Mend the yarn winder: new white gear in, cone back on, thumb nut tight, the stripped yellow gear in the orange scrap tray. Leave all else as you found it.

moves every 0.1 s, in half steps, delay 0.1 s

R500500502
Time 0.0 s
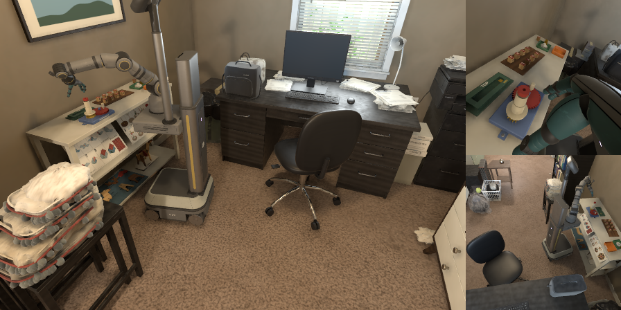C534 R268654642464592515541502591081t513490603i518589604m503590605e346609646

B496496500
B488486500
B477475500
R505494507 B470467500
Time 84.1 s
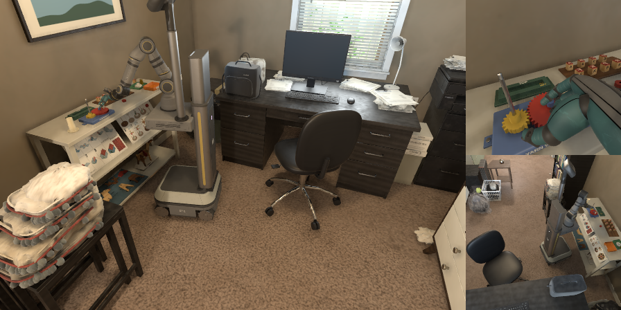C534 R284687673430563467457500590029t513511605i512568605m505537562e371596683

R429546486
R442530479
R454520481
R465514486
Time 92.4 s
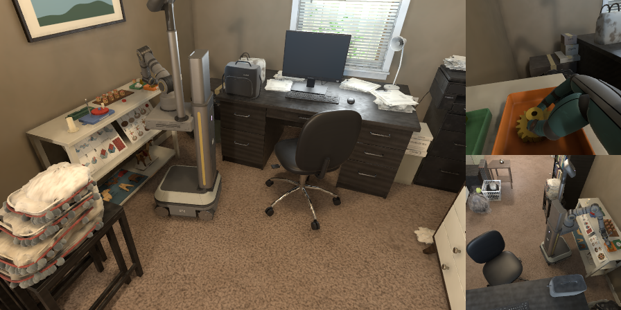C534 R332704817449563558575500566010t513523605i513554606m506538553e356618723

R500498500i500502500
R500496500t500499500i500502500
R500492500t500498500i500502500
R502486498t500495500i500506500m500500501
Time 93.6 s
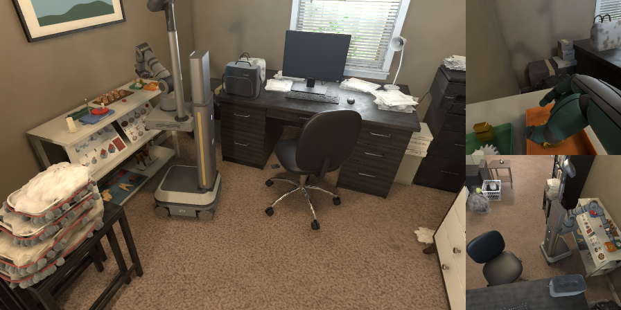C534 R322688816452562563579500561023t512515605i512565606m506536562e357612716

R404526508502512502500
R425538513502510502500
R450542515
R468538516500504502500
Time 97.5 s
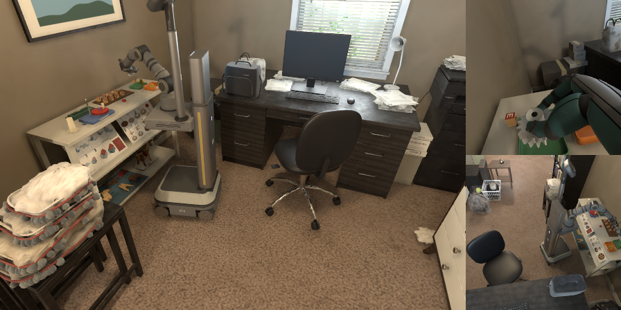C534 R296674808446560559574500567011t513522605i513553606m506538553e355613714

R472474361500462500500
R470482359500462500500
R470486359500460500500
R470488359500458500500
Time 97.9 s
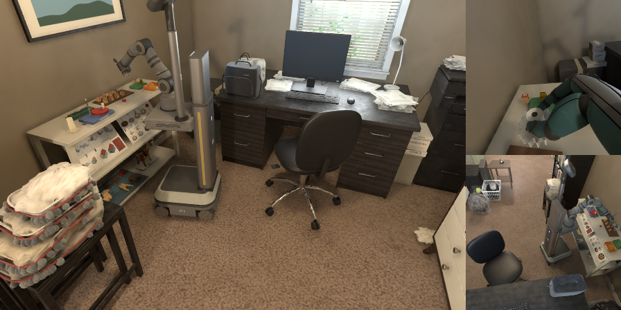C534 R291668783434560546558500582011t513522605i513553606m506538553e364602702

R470490359500456498500
R470490359498456498500
R470490361498456498500
R470488361498456500500
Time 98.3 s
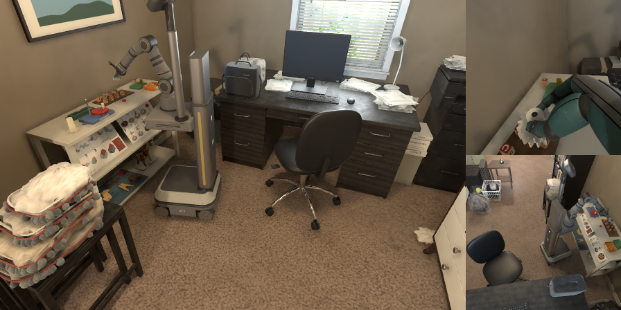C534 R285666757425560528534500594011t513522605i513553606m506538553e373596695

R468488361500456500500
R468488361500456500500
R468488361500458500500
R468488361500458500500
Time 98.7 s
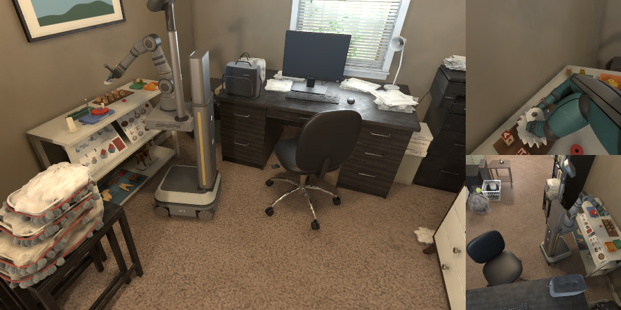C534 R280664731420560507508500600011t513522605i513553606m506538553e380594690

R468488359498460500500
R468488359498462500500
R468488359500466500500
R468488361500470500500
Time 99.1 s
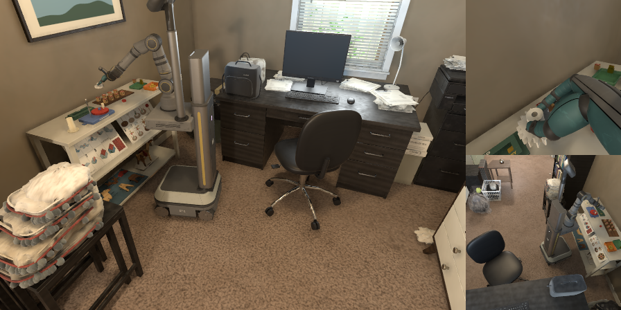C534 R274662705421560487484500599011t513522605i513553606m506538553e382593688

R470490369500474500500
R474492381498478500500
R477500400498482500500
R482512420500486500500
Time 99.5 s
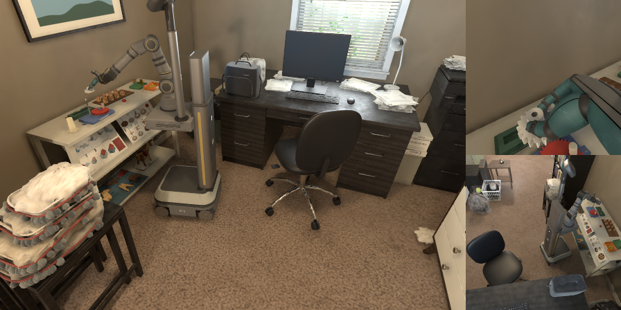C534 R269660681424560474467500595011t513522605i513553606m506538553e379594685

R487526449
R493532473500494500500
R497524492
hold
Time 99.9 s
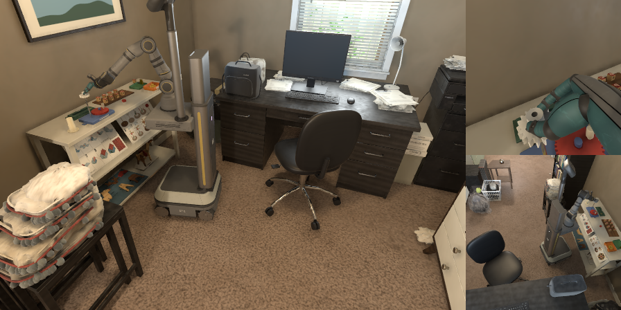C534 R266664669426560469462500592011t513522605i513553606m506538553e374595684

hold
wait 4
R499500504
hold
hold
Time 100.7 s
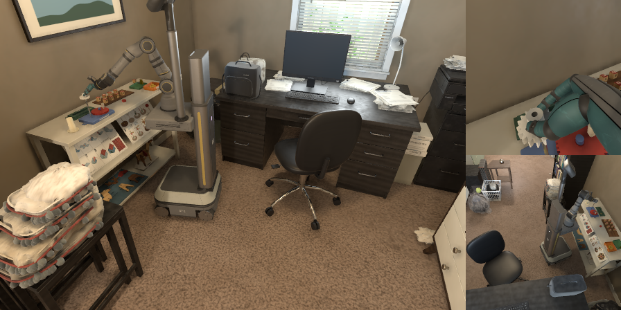C534 R266665669426560469461500592011t513522605i513553606m506538553e373595683

hold
R498502502
R499508504t500510498
R497512505
R499514504
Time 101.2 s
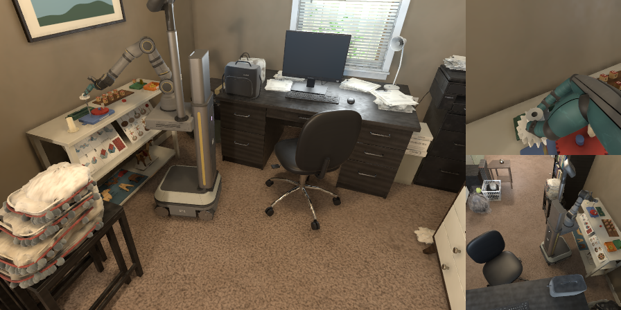C534 R266666669426560468461500592011t513522605i513553606m506538553e373596683

R499514504
R500514502
hold
hold
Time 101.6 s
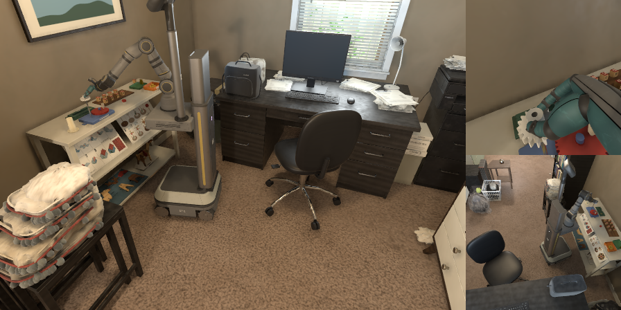C534 R266669670426560469461500592011t513522605i513553606m506538553e371596683

R500500502
hold
hold
R498520502
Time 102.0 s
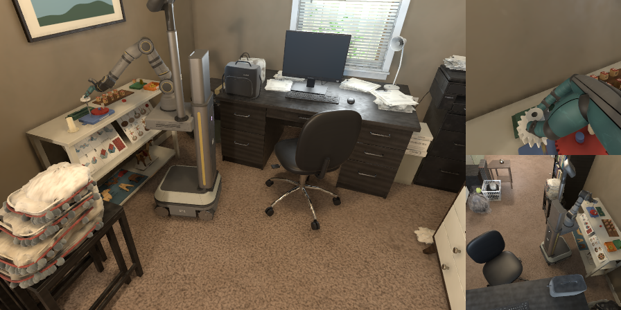C534 R266669670426560469461500592011t513522605i513553606m506538553e371596683

R498542502
R498564502
R500570502
R500572500
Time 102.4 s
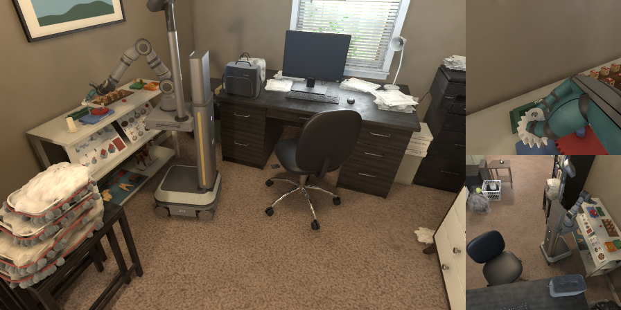C534 R266677670426560469461500592011t513522605i513552606m506538553e367598683

R500572500
R500572500
R500566502
R498554502
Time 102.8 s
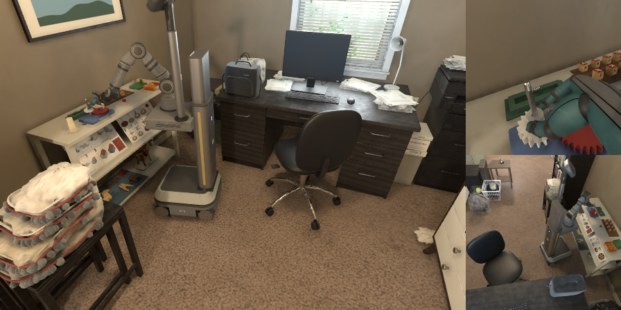C534 R266690670426560469461500592011t513522605i513553606m506538553e359603682

R498542502
R500532502
R500528500
R500518500
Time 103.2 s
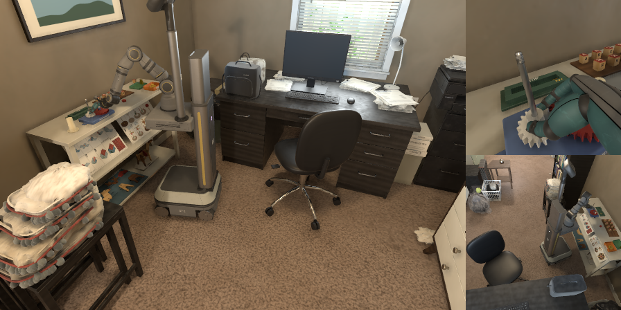C534 R266697670426560469461500592011t513522605i513552606m506538553e353607682

hold
hold
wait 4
R498502500
hold
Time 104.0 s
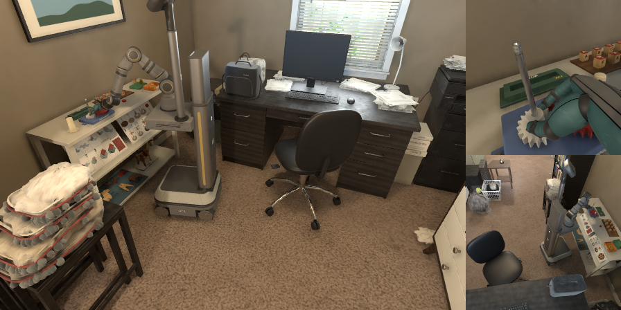C534 R266699670426560469461500592010t513522605i513553606m506538553e351609681

hold
hold
R500500500500498500500t500505499i501496499
Rt499500500i500499500
Rt500499500i500501500
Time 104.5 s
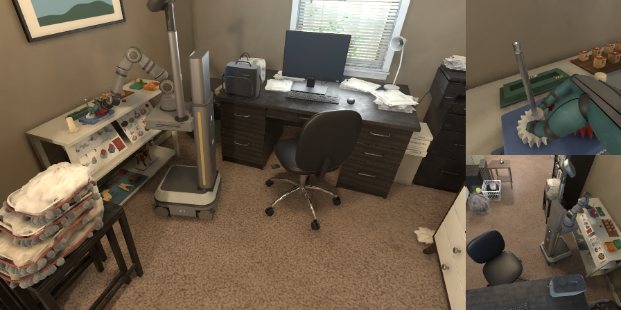C534 R266699670426560468460500592011t513522605i513553606m506538553e351609681

R500498502t500498500i500501500
R503494504t500498500i500502500
R509490505t500497500i500502500
R518484509t500493500i500509500m500500502
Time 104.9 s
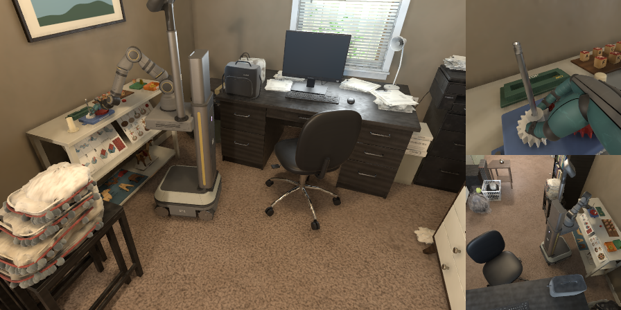C534 R266699670427560468460500592014t513520605i513555606m506538553e352608682

R527474514t500489499i500513499m500499506
R546456523t500492499m500498506
R566434527500498500500m499499506
R579410523500496500500
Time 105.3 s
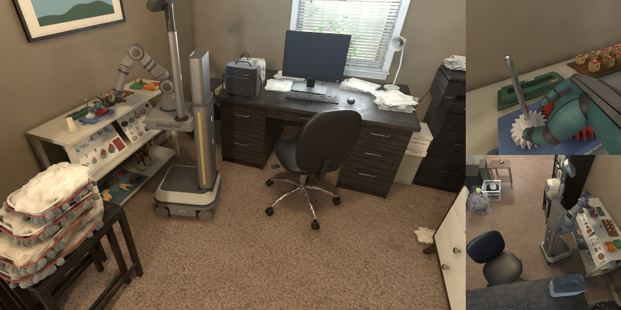C534 R271695672427560468460500592028t512511604i513567605m506536558e357604683

R574398506500492498500m500501503
R536408463500488498500
R489430423500484498500
R445462394502484498500
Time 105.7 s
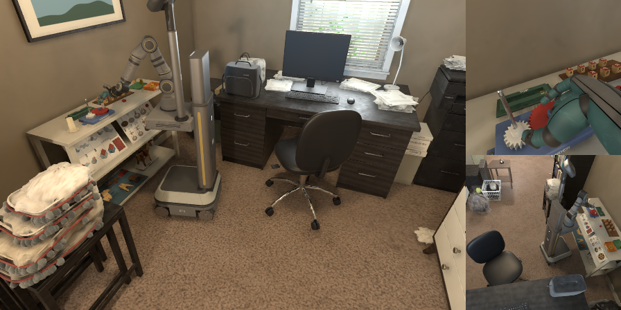C534 R283678673428560465456500590030t512510604i513569605m505537562e378594684

R422486385502484498500
R417508390500486498500
R418520400500486500500
R427530419500488500500
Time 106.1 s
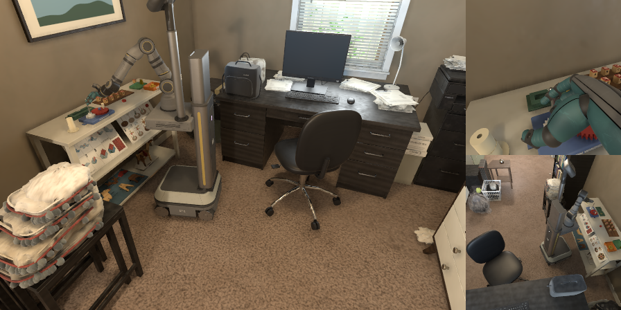C534 R272674653433562459448500585031t513510604i513569605m506537562e370597681

R439538437
R452540457500494500500
R465538471
R479524485
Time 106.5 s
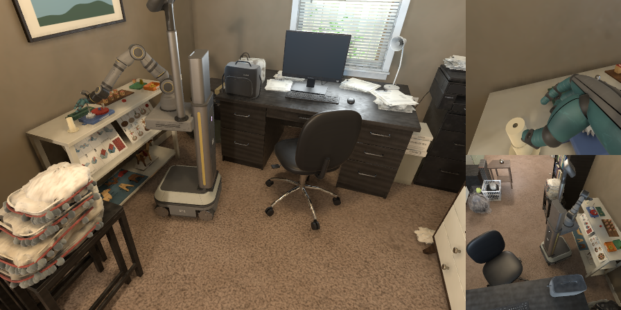C534 R260680640436562455443500582031t513510604i513569605m506537562e357605676

hold
hold
hold
hold
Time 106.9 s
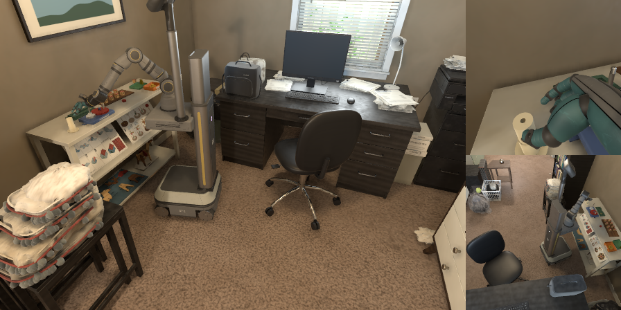C534 R258684638436562455442500582031t513510604i513569605m506537562e354608675

hold
hold
R501498504
hold
hold
R498498502
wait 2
R491512495
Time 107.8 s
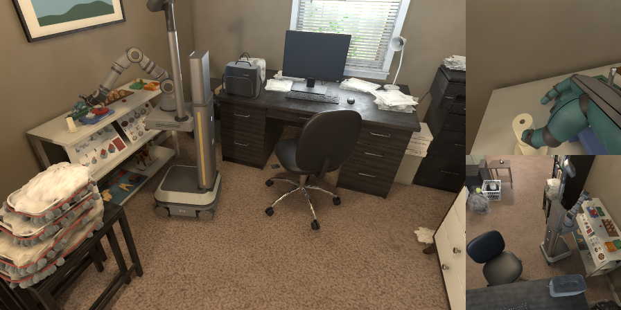C534 R258683638436562455442500582031t513510604i513569605m506537562e354608675

R484526489
R475538484
R473538484
R477534486
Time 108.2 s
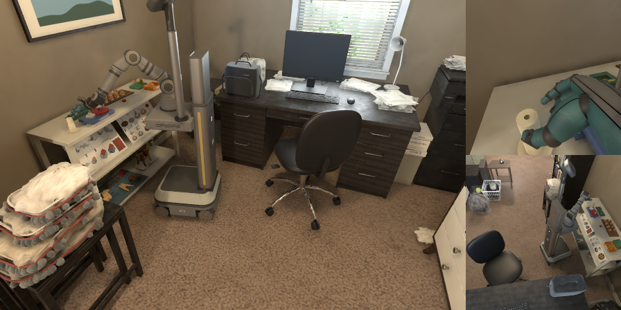C534 R255688636436562455442500582031t513510604i513569605m506537562e351611674

R482526489
R491514493
R496506499
hold
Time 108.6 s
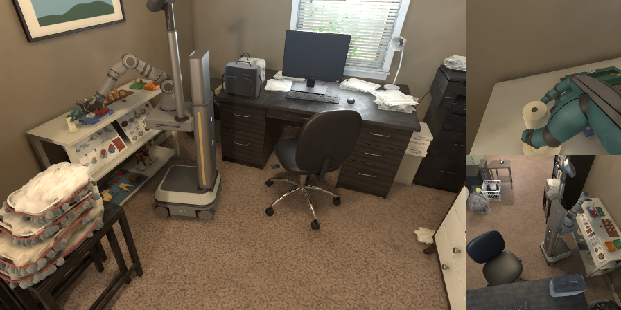C534 R252692634436562455442500582031t513510604i513569605m506537562e347616672

hold
Rt500504500i500497500
Rt500509500i500491500
Rt500513500i500488500
Rt500511500i500488500
Rt501500500i500499500
